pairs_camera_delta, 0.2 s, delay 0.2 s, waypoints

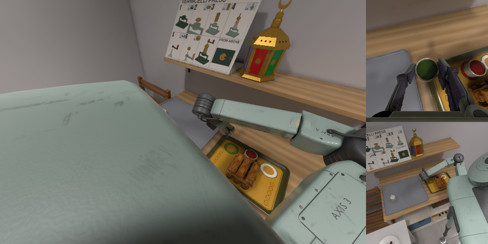R 211 27 601, 57 33 76, 50 59 -63, 51. Base. Head 58 42. Camera 516, 0 -74 -67

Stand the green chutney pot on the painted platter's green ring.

position x=+26 y=+61 z=-34 rotation rx=-0.3 ry=+8.6 rz=+7.4 grip=-4 | base forward=-1 left=+0 turn_left=+0.0
